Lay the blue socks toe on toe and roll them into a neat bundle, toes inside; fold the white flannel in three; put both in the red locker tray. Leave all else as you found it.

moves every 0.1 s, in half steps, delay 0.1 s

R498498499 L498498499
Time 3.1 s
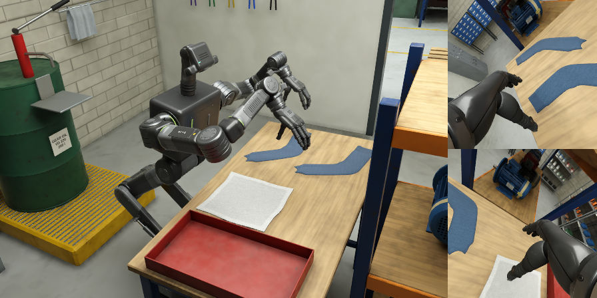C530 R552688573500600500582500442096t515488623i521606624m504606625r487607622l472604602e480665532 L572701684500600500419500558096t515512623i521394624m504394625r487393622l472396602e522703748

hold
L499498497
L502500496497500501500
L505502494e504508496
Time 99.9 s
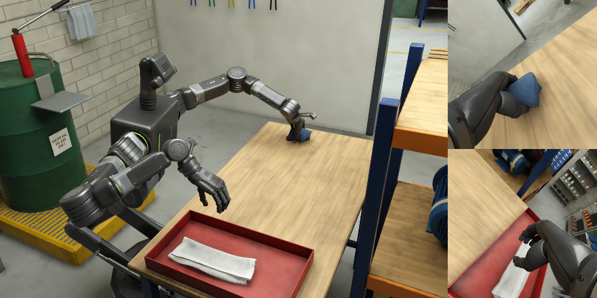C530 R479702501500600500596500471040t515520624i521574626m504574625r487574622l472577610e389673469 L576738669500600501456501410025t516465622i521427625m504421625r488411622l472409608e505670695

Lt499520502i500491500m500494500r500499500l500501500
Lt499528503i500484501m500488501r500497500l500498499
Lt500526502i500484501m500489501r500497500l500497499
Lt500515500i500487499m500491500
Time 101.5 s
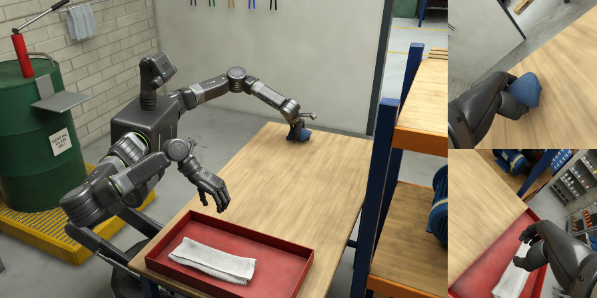C530 R479702501500600500596500471040t515520624i521574626m504574625r487574622l472577610e389673469 L575738669500600500456500410030t516471623i521427625m504425624r488423622l472420609e505670695

Lt499518502i500491501m500493501r500495500
Lt500512501i500492500m500495501
Lt500504500i500494500m500496501l500499500
Lt500500499
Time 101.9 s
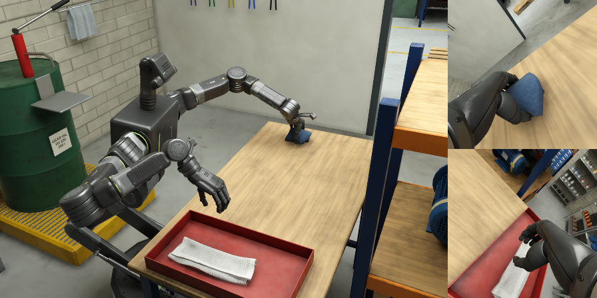C530 R479702501500600500596500471040t515520624i521574626m504574625r487574622l472577610e389673469 L575738669500600500456500410056t515490625i521418625m504418625r488418622l472416609e505670695

Lt500496500i500502500m500502500r500502500l500502500
Lt500494500m500501500r500505500l500505500
Lt501486499i500507500m500504500
Lt501479497i500511499m500506499r500504500l500504500
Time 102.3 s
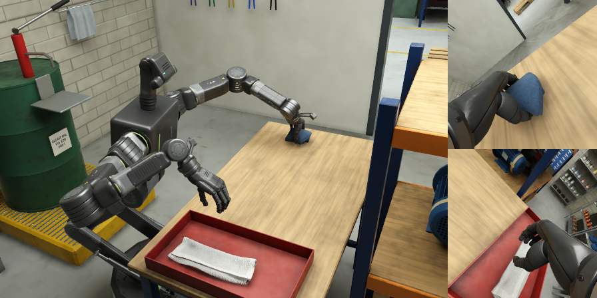C530 R479702501500600500596500471040t515520624i521574626m504574625r487574622l472577610e389673469 L575738669500600500456500410048t515482624i521419625m504419625r488422622l472420609e505670695

Lt501479495i500513498m500508498r500504500l500504500
Lt501486497i500511499m500508499r500506500l500506500
Lt500496499m500506500r500507500l500506500
Lt500502501i500504500r500506500l500506500
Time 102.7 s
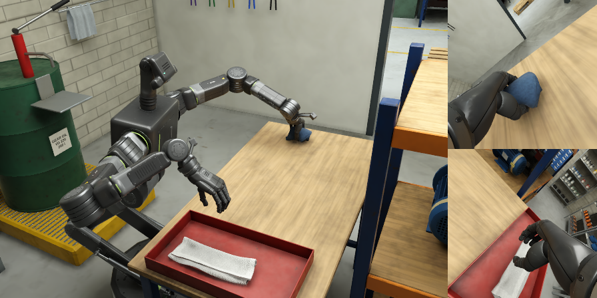C530 R479702501500600500596500471040t515520624i521574626m504574625r487574622l472577610e389673469 L575738669500600500456500410021t516465621i521430625m504428624r488428622l472427609e505670695

Lt500503502m500503501r500505500l500505500
Lt500504502i500501500r500504500
L499496502t500503501r500503500l500503500
L499482502r500503500
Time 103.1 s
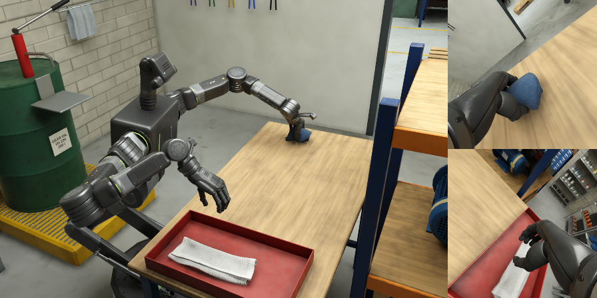C530 R479702501500600500596500471040t515520624i521574626m504574625r487574622l472577610e389673469 L575738669500600500456500410026t516472624i521431625m504431625r488433622l472432609e505670695

L499462502t500501500
L498438499t500501500e496472500
L498422499e494464499
L498412499
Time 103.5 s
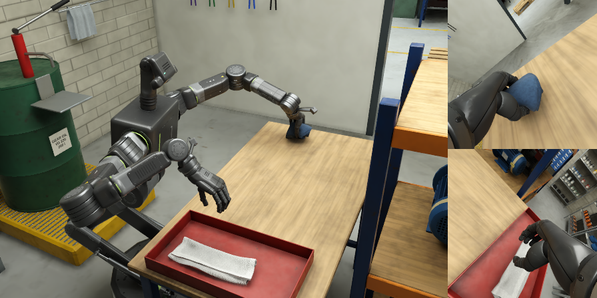C530 R479701501500600500596500471040t515520624i521574626m504574625r487574622l472577610e389673469 L575727669500600500456500410027t515474624i521431625m504431625r488435622l472433609e503665696

L497408501t500501500i500500501
L499406502
L499412502
L497444501
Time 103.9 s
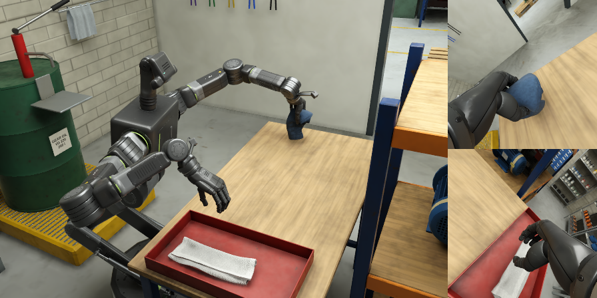C530 R479702501500600500596500471040t515520624i521574626m504574625r487574622l472577610e389673469 L576709669500600500456500410029t515475624i521430626m504431625r488435622l472433609e502659696

L497478501l500501500
hold
hold
hold
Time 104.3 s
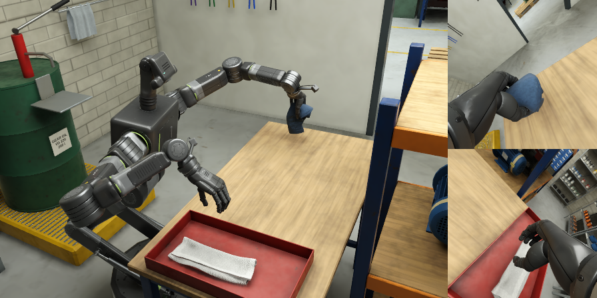C530 R479702501500600500596500471040t515520624i521574626m504574625r487574622l472577610e389673469 L575706669500600500456500410029t515475624i521430626m504431625r488435622l472434609e502658696

hold
hold
hold
hold
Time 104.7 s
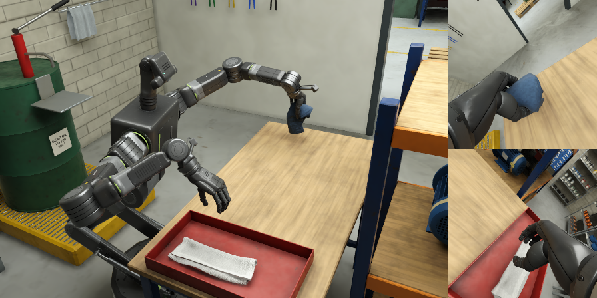C530 R479702501500600500596500471040t515520624i521574626m504574625r487574622l472577610e389673469 L575706669500600500456500410029t515475624i521430626m504431625r488435622l472434609e502658696

hold
hold
hold
hold
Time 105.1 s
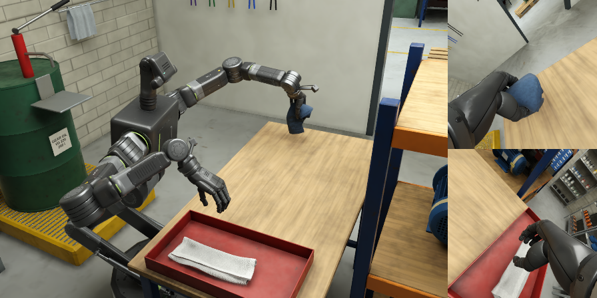C530 R479702501500600500596500471040t515520624i521574626m504574625r487574622l472577610e389673469 L575706669500600500456500410029t515475624i521430626m504431625r488435622l472434609e502658696

hold
hold
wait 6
B500500498
B500500491
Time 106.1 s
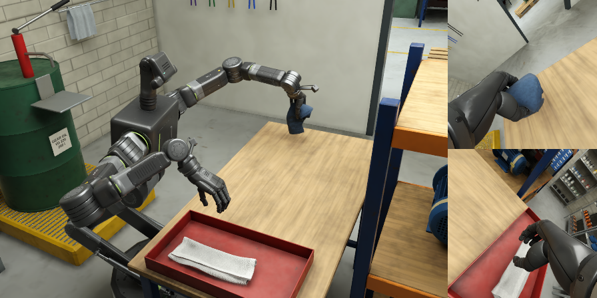C530 R479702501500600500596500471040t515520624i521574626m504574625r487574622l472577610e389673469 L575706669500600500456500410029t515475624i521430626m504431625r488435622l472434609e502658696

B500500480
B500500469
B500500459
B500500450
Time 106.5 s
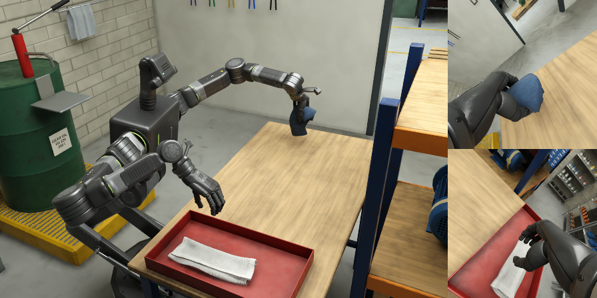C530 R471702496500600500594500465040t515520624i521574626m504574625r487574622l472577610e377673471 L579707658500600500450500414029t515475624i521430626m504431625r488435622l472434609e509658687

B500500442
B500500435
B500500428
B500500424
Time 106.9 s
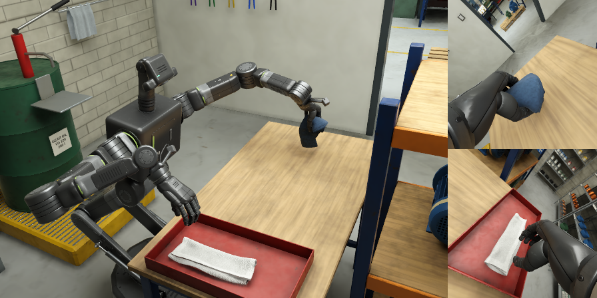C530 R450702486500600500586500449040t515520624i521574626m504574625r487574622l472577610e352673478 L585707625500600500435500424029t515475624i521430626m504431625r488435622l472434609e522658666

B500500420
B500500420
B500500419
B500500419
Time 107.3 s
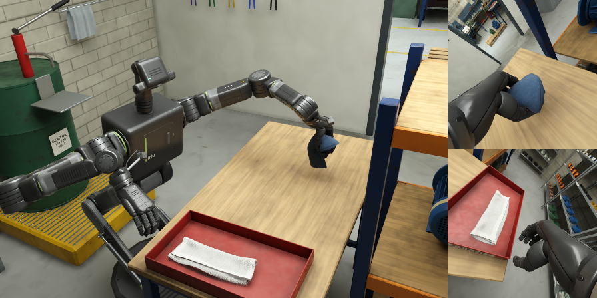C530 R421702478500600500571500430040t515520624i521574626m504574625r487574622l472577610e323673494 L584706582500600500419500441029t515475624i521430626m504431625r488435622l472434609e532658636

B500500421
B500500426
B500500430
B500500437
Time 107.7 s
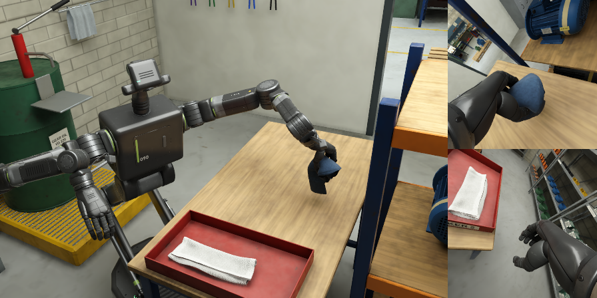C530 R391702477500600500554500416040t515520624i521574626m504574625r487574622l472577610e299673514 L574706541500600500408500461029t515475624i521430626m504431625r488435622l472434609e535658606

B500500445
B500500453
B500500463
B500500473
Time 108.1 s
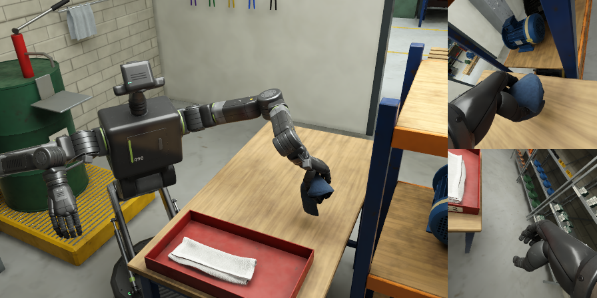C530 R370702481500600500540500408040t515520624i521574626m504574625r487574622l472577610e287673530 L561706516500600500403500476029t515475624i521430626m504431625r488435622l472434609e534658587

B500500483
hold
hold
hold
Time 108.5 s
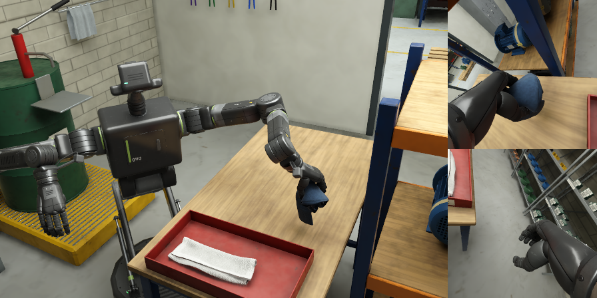C530 R365702482500600500536500407040t515520624i521574626m504574625r487574622l472577610e285673534 L557706509500600500402500480029t515475624i521430626m504431625r488435622l472434609e533658583

hold
hold
hold
hold
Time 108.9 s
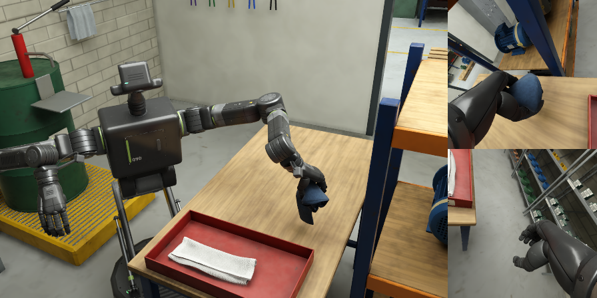C530 R365702482500600500536500407040t515520624i521574626m504574625r487574622l472577610e285673534 L558706509500600500402500480029t515475624i521430626m504431625r488435622l472434609e533658584

hold
hold
hold
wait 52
L489482477500516500500
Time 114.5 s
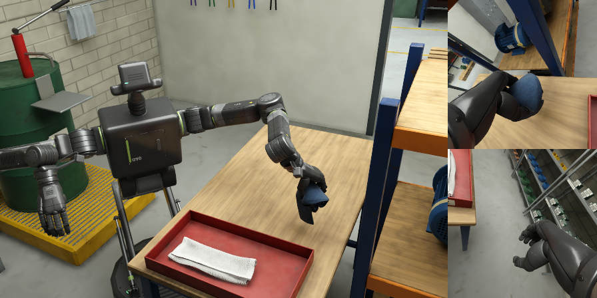C530 R365702482500600500536500407040t515520624i521574626m504574625r487574622l472577610e285673534 L558706509500600500402500480029t515475624i521430626m504431625r488435622l472434609e533658584

L478466454500530500500
L474458440498538499500
L473460442498538499500
L474462440500538500500
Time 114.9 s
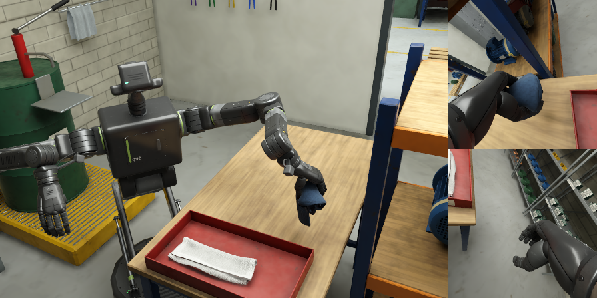C530 R365702482500600500536500407040t515520624i521574626m504574625r487574622l472577610e285673534 L553699498500600500400500504029t515475624i521430626m504431625r488435622l472434609e530656579

L473464437500538500500
L470472431498536499500
L468482426498534499500e468492453
L466492425498530499500
